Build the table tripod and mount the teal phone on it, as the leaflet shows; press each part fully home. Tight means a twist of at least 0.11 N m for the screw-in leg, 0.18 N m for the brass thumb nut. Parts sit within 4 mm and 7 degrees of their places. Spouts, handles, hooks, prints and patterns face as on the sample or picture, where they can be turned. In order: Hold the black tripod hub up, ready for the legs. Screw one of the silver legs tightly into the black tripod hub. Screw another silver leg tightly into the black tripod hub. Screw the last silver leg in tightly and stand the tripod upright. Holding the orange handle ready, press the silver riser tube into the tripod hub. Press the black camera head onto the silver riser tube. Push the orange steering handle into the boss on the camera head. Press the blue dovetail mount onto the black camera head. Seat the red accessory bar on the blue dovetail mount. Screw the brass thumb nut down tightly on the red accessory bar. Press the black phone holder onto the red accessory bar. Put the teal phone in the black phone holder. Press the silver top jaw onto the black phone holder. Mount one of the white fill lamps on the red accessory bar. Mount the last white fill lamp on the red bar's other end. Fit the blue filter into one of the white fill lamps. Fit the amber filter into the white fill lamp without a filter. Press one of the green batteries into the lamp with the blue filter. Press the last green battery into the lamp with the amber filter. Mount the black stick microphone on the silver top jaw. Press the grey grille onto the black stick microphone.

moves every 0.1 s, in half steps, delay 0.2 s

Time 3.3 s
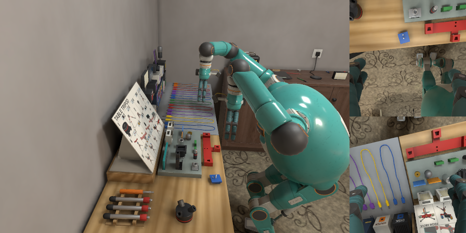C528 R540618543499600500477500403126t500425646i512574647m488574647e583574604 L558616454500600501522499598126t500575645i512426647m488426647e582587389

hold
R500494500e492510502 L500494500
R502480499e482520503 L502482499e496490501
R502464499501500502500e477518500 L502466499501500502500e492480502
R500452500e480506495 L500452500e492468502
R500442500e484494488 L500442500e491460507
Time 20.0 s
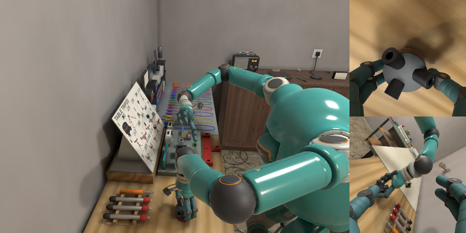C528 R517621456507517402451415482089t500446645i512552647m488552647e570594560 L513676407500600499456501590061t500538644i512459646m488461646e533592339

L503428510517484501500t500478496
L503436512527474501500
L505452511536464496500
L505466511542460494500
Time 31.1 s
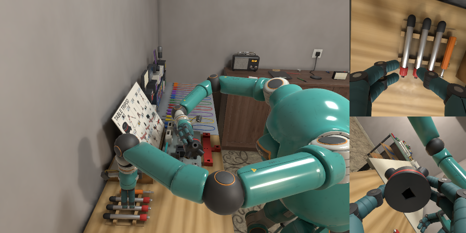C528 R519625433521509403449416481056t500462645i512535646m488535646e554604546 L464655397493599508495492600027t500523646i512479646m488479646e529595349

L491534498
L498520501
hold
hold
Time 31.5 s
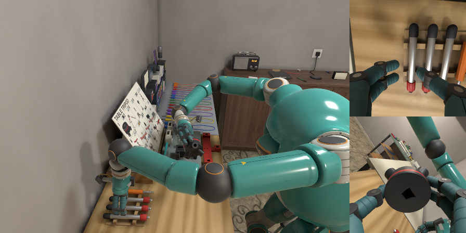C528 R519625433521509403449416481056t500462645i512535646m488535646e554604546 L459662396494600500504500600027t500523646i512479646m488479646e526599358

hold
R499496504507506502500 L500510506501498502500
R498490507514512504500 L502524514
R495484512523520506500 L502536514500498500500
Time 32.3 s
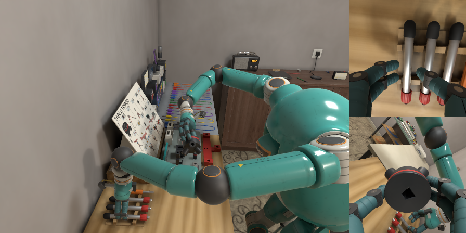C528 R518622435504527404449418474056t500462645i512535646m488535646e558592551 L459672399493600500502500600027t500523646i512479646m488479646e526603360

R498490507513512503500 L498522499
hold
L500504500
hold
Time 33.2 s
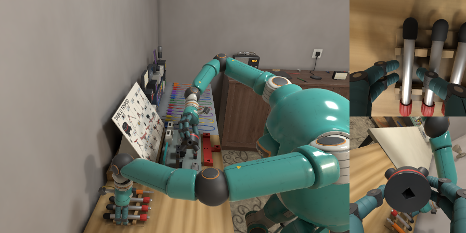C528 R517621438493539408449420470056t500462645i512535646m488535646e561578552 L458678399493600500502500600027t500522646i512479646m488479646e527606362

Lt500496500i500505500m500504500
Lt500496500m500504500
Lt500495500i500504500m500504500
Lt500500501i500502500m500504500
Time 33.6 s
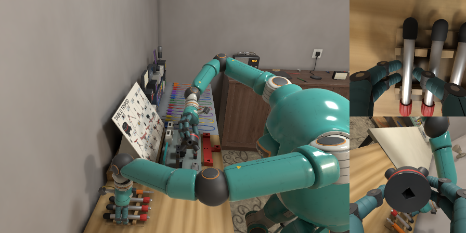C528 R517620438493539408449420470056t500462645i512535646m488535646e561578552 L458678399493600500502500600017t500516645i512483646m488483646e527606362

Lt500494498i500505499m500504499
Lt500481490i500515494m500514494
Lt500469481i500524488m500523488
L500496500t500467478i500527486m500526486
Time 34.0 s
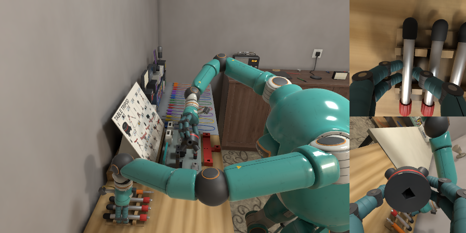C528 R517620438493539408449420470056t500462645i512535646m488535646e561578552 L458677399493600500502500600013t500515646i512485647m488485647e527606362

L500480500i500527486m500527487
L502460499t500469480
L508436498500498500500
L518420497498494499500
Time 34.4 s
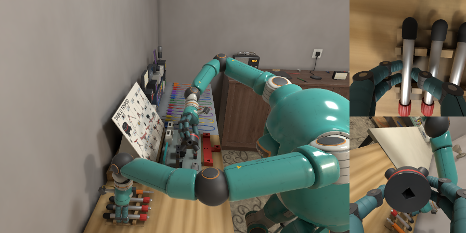C528 R517621438493539408449420470056t500462645i512535646m488535646e561578552 L458676399493600500502500600009t500512644i512486646m488486646e527605362

L531418493496482495500
L543426492493472491500
L543436492492464492500
L542440492489458491500e502460493
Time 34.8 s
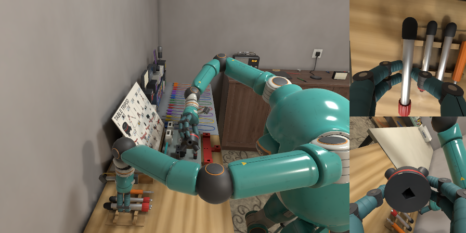C528 R517620438493539408449420470056t500462645i512535646m488535646e561578552 L462661398494600499496501600009t500512644i512486646m488486646e527597356

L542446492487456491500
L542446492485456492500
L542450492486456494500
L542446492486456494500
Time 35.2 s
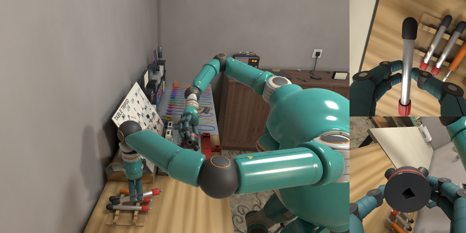C528 R517620438493539408449420470056t500462645i512535646m488535646e561578552 L471648396502600490467510594009t500512644i512486646m488486646e528589353

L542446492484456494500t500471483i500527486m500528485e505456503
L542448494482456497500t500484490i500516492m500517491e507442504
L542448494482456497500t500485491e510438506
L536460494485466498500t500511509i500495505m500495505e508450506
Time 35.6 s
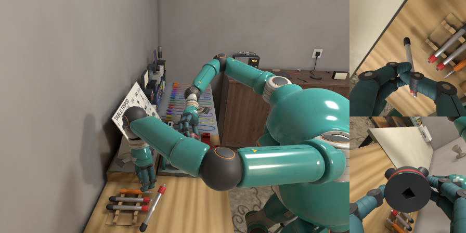C528 R517620437493539408449420470056t500462645i512535646m488535646e561578552 L480637394511598482440521577000t500497636i512498641m488498642e528582353

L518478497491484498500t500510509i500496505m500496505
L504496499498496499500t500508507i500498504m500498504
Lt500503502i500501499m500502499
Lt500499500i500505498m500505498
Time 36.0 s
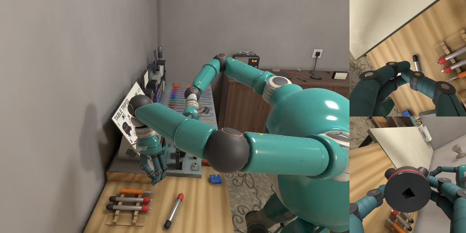C528 R517621438493539408449420470056t500462645i512535646m488535646e561578552 L488628392517595475424529558000t500499641i512495645m488495646e530572353

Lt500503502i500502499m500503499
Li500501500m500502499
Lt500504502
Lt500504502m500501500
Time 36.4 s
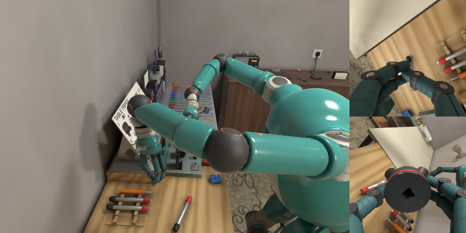C528 R517620438493539408449420470056t500462645i512535646m488535646e561578552 L487628392517595475424529558000t500499642i512496646m488495646e530572354

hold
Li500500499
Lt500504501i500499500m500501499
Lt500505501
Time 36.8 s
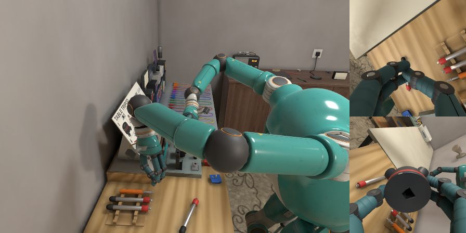C528 R517620438493539408449420470056t500462645i512535646m488535646e561578552 L487628392517595475424529558000t500500642i512496646m488495647e530572354

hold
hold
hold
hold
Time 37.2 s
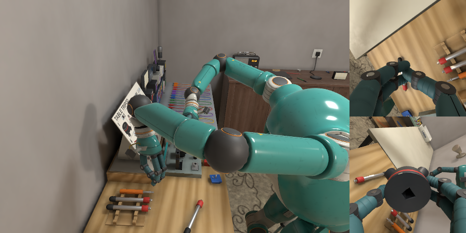C528 R517620438493539408449420470056t500462645i512535646m488535646e561578552 L487628392517595475424529558000t500501641i512495646m488496646e530572354

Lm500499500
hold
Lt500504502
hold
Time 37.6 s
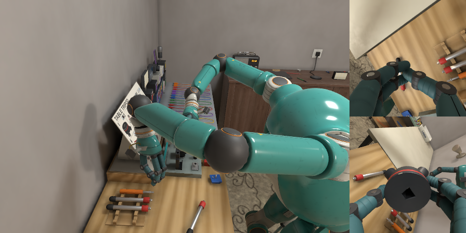C528 R517620438493539408449420470056t500462645i512535646m488535646e561578552 L487628392517595475424529558000t500501641i512496646m488496646e530572354

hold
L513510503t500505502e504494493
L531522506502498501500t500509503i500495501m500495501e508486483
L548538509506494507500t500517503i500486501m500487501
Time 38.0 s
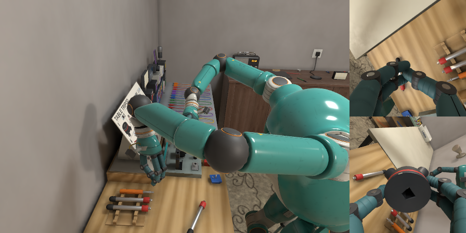C528 R517620438493539408449420470056t500462645i512535646m488535646e561578552 L487628392517595475424529558000t500501641i512496646m488496646e530572354

L562548514510490512500t500522503i500481501m500482501
Rt500538487i500469490m500468490 L570556513514488513500t500517501m500485500
L573560515516488512500
L573562515516486514500t500503500i500497500m500496500
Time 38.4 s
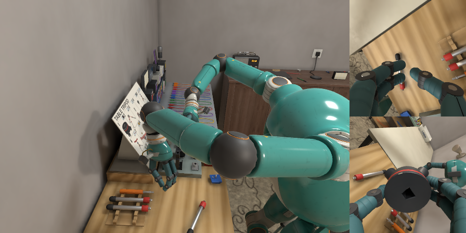C528 R517620438493539408449420470056t500462645i512535646m488535646e561578552 L497636394514597479421523556013t500515644i512485647m488486647e533571346

L571562515516486514500m500499500
L568566512516486512500
L561568510515488510500t500499501i500501500
L544564508510492506500
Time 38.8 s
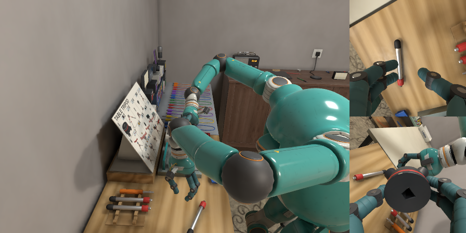C528 R517620438493539408449420470056t500462645i512535646m488535646e561578552 L512649398505600492414509550031t500525645i512477647m488477647e537575335

L529558506505496503500m500501500
L514546504t500499500
L504532501t500499500i500501500
L500516500
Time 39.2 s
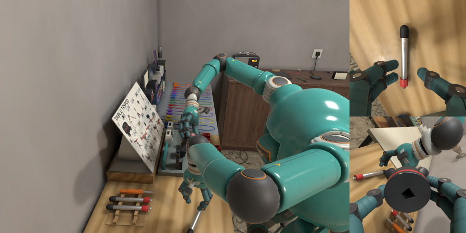C528 R517620437493539408449420470056t500462645i512535646m488535646e561578552 L522662400500600499411500545029t500524646i512478647m488477647e538581331

hold
hold
L503512497500498500500
L507526496500496500500
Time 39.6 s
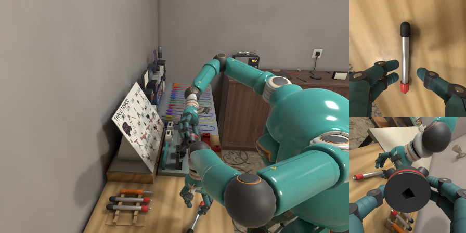C528 R517620438493539408449420470056t500462645i512535646m488535646e561578552 L523667400500600500411500545028t500523646i512478647m488478647e538584331

L510538497500496500500
L506542498
L502538499
L500532500
